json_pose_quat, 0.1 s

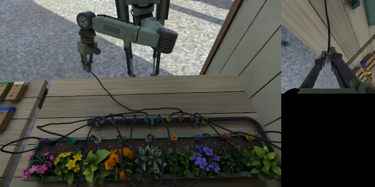R 559 -316 142, 29 -24 -93, 73 -58 38, 12. Base. Camera 1123 -18 716, -56 -1 -83, 1 100 -2
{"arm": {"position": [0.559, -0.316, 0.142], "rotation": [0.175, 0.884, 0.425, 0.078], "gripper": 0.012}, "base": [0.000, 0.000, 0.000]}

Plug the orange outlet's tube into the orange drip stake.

{"arm": {"position": [0.586, -0.297, 0.183], "rotation": [0.254, 0.870, 0.397, 0.147], "gripper": 0.000}}
